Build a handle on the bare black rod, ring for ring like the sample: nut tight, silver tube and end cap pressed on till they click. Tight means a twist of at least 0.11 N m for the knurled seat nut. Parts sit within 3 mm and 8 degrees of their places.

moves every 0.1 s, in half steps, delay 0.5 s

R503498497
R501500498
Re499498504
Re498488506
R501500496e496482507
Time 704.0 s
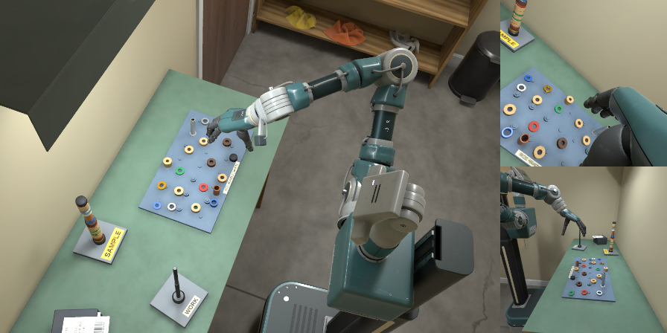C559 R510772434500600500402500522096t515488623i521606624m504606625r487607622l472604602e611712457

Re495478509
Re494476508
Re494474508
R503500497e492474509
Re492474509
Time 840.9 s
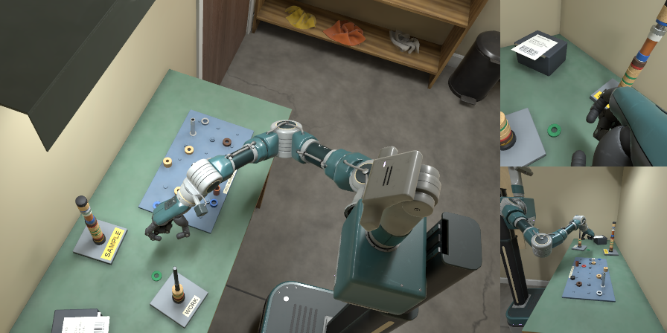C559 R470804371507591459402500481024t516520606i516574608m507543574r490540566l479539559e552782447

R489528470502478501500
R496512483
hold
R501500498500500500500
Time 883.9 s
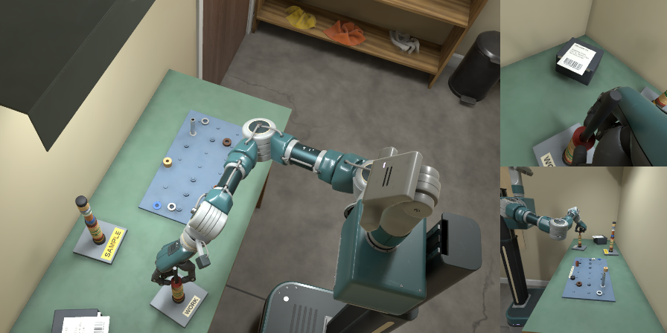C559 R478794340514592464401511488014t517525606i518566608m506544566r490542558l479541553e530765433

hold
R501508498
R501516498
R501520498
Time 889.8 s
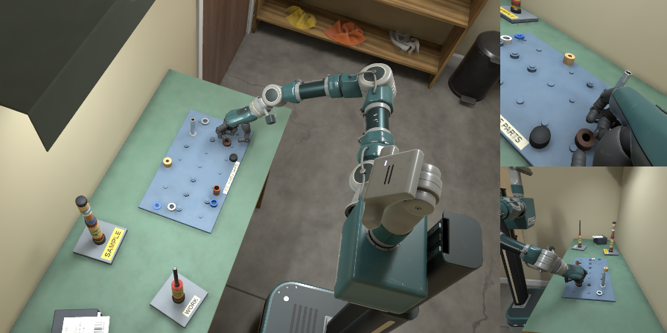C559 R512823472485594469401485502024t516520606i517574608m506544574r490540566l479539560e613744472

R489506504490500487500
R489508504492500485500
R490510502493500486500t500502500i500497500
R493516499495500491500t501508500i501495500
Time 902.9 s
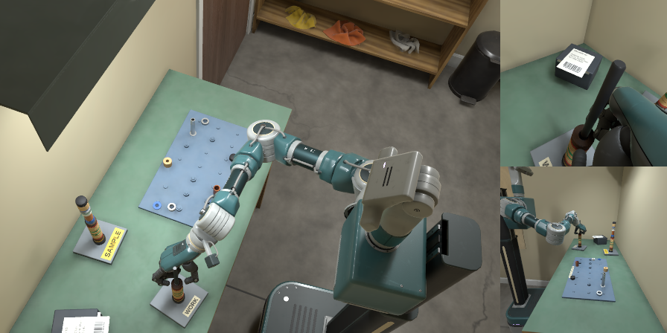C559 R478797341505592460401501488021t516521607i517572607m506543574r490540566l479540559e535771436

R500496503
hold
hold
Rt501500501i500501502m500500501
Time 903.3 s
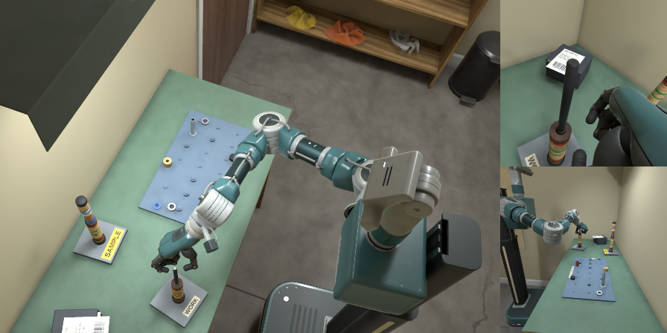C559 R477795349505592460401500488021t516521607i517572607m506543574r490540566l478539559e538768442

Rt501495509i500508511m499501512
Rt503483516i501520517m498514535
Rt500473515i505528513m499537546
Rt500473507m501558536
Rt498484501i506509501m502549516
Rt498493499i503504499m501528502
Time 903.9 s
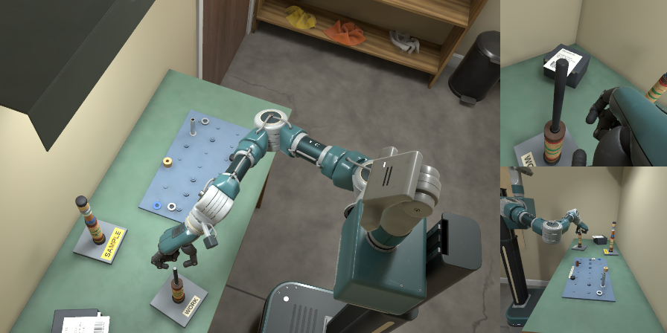C559 R477794350505592460401500488021t516521607i517573608m506543574r490540566l478539559e539767443

Rt498497499m500510499
hold
hold
hold
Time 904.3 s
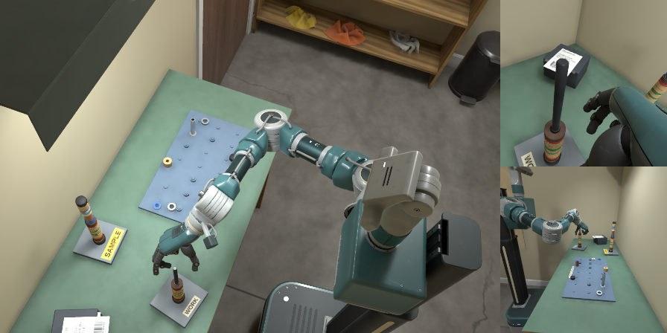C559 R477794350505592460401500488079t517496624i520601625m505578623r490540566l478539559e539767443

hold
hold
hold
hold
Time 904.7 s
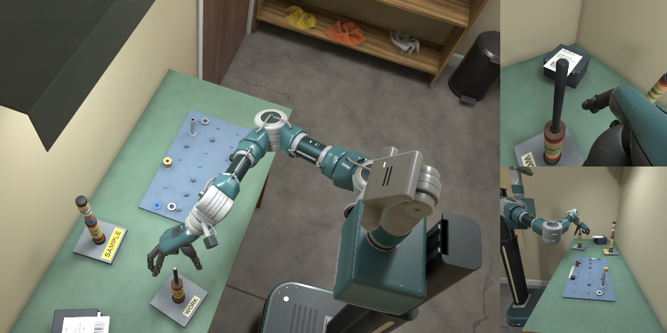C559 R477794350505592460401500488096t515488623i523601626m506606625r490540566l478539559e539767443

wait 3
R501500514500502500500t500510502i501499500m500496500
R503500534503504500500t500516502i501493500m500490500
R504500561506508499500t500516501i501492499m500488500
R505502582508510499500t500512500m500488500
R503502599508512499500t499511500i500493499m500488500
R504502605510512498500t499513500i500489500m500488500
R504502608510512498500t500514500i500487500m500488500e561474551
R504502608510512498500t500510500i500488500m500488500
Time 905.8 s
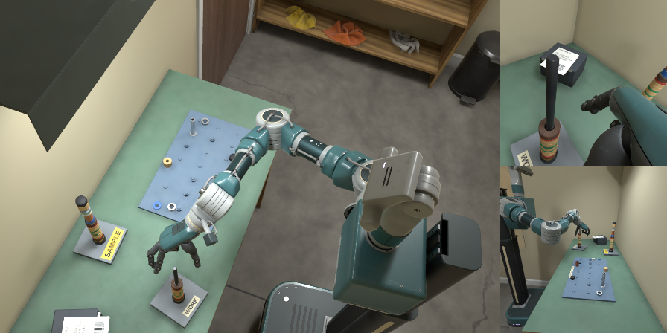C559 R477794353505592461401501489089t515496624i523598627m506602625r490540566l478539559e541766445

R504500608510514498500t500509500i500488500m500488500
R504500608510514498500t500502500i500490500m500493500
R504502608510512501500t500503500i500495500m500495500
R504502608510512501500m500498500
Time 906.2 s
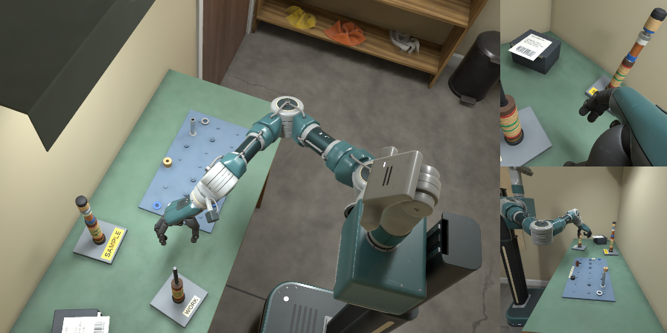C559 R478795373502594466400502497059t515512625i524587625m506586625r490540566l478539559e552764455

R504502608510514498500t501507498i499498499m500496499r500501498l501500499
R504502608510514498500t500502500i500499500m500499500r500501500l501500500
R502500606511512499500t500499500m500499500r500500501e546478517
R504500608511512499500l500500501
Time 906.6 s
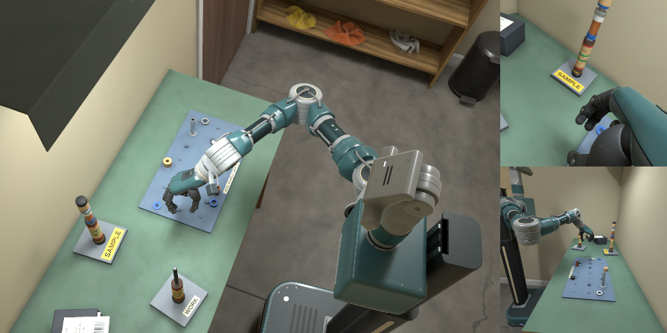C559 R479795397501596472400503507033t515524625i524571625m506572625r490540566l478539559e564759464

R504500608510514498500
R504502608510514498500
R504502608510512501500
R504502608510512501500
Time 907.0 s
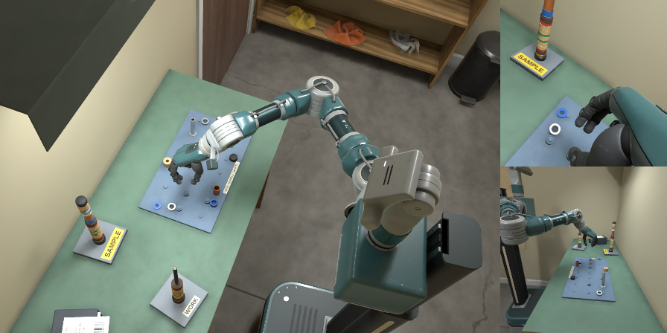C559 R480796420500598478401503517025t515528624i523568625m506568625r490541565l479539559e576756468

R504504608511514499500
R504508605511514499500
R503520596510514498500
R503530583508512499500
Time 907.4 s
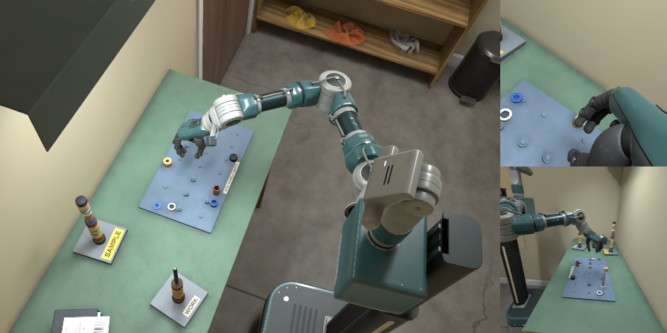C559 R480796443499599485404503526028t515525624i524569625m506568625r490540566l479539560e583753471

R502532559507508501500
R502526538506506499500
R502512517
hold
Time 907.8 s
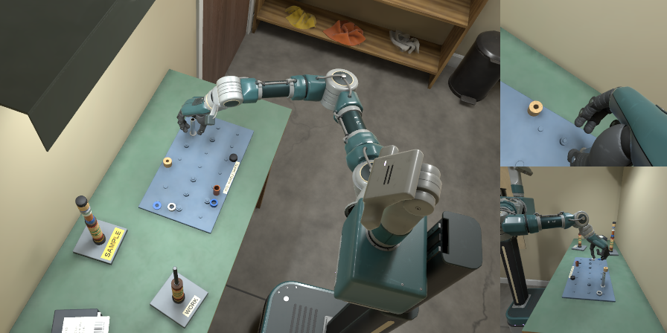C559 R481798466499600492406502535028t515525624i524569625m506568625r490540566l479539560e587752472

R503498497502500501500
hold
hold
R496508502e493498499
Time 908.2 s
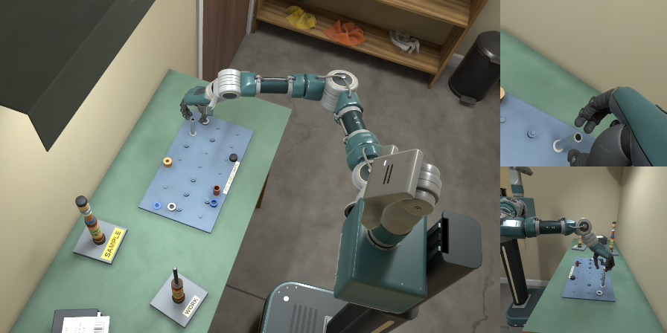C559 R482804481499600496409501541028t515525624i524568625m506568625r490540566l479539560e588753471

R491516505
R492522504
R498524499t500503500i500497500m500498500
R503524497t500508500i500492500m500492500
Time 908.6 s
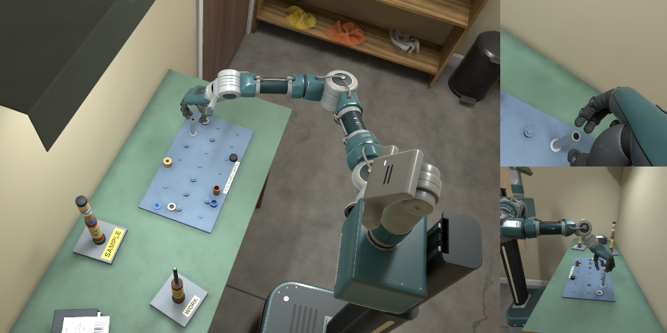C559 R482804481499600497409500542028t515525624i524569625m506568625r490540566l479539560e588753471

R503520497m500494500
R503514497t500505499i499498499m500498499r500500499l500500499
Rt500501500i500498500m500498500r500500499l500500499
Rt500503500i500496500m500496500r499500500l501500500
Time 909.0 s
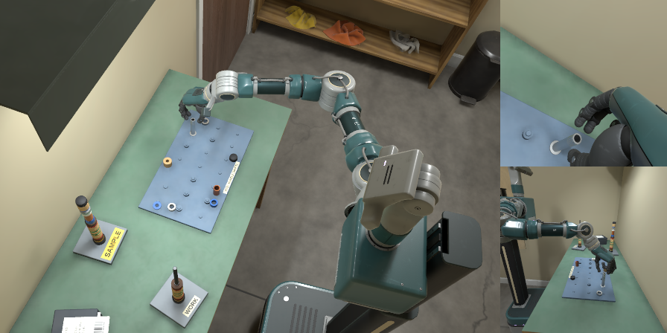C559 R480807483499600497409500542028t515525624i524568625m506568625r490540566l479539560e586754471

Ri500496500r500500501l500500501
Rt500504500i500496500m500496500
Rt500502499i500499499m500500499
Rt501507498i499497499m500498499r500500498l500500498
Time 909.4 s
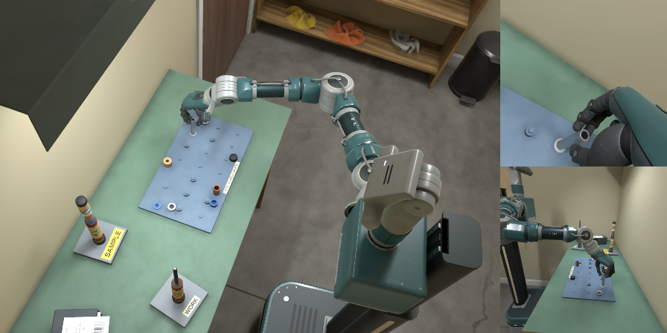C559 R480812483499600497409500542014t515532624i524561625m506562625r490540566l479539560e586755471

Rt501511496i499495498m500496498r500500497l501500497
Rt501511496m500495498r500500497
Ri499494498m500494498r500500497l501501497
R500496497r500500497
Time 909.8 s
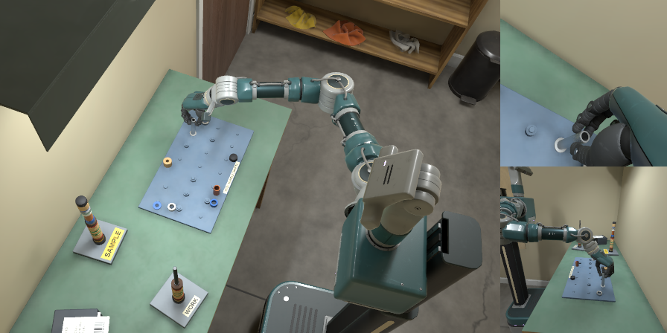C559 R480812482499600497409500542010t515534624i524559625m506559625r490540566l479539560e586755471

Rr500500497l501500498
Rr500500497l500500498
Rl500500498
Rr500501497l500500498
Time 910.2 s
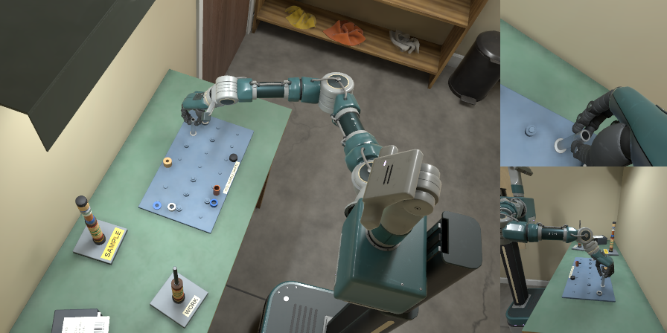C559 R480812483499600497409500542007t515536623i524558625m506559625r490540564l479539557e586755471

hold
R501492498l500501498
R503482497r499501498
R503464497
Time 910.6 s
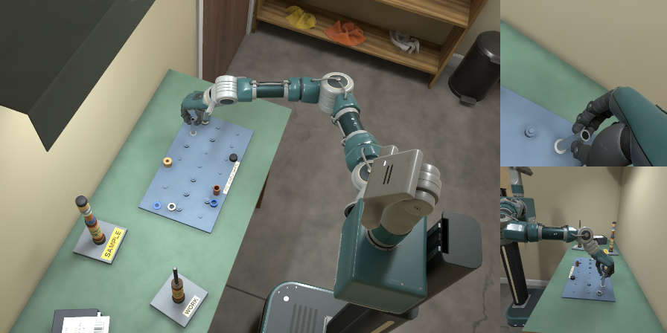C559 R480812483499600497409500542007t515536623i524558625m506558625r490540560l479540555e586755471

R501448496500496500500
R500438479500494500500r500502499l500501499
R501436446500490500500
R501440418500488500500
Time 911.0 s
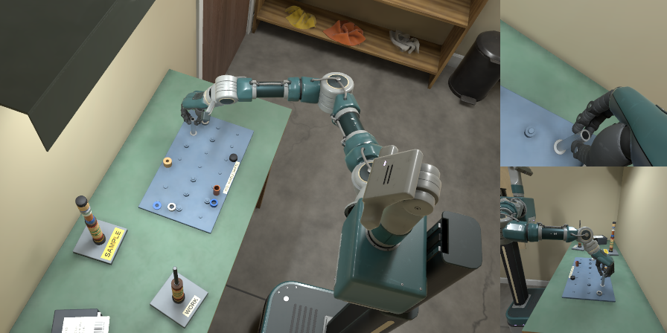C559 R480811483499600497409500542007t515536623i524558625m506558625r490541558l479540552e586755471

R501444402500488500500
R501452396500488500500
R501452396500488500500e478486498
R501452396498488499500e474486497
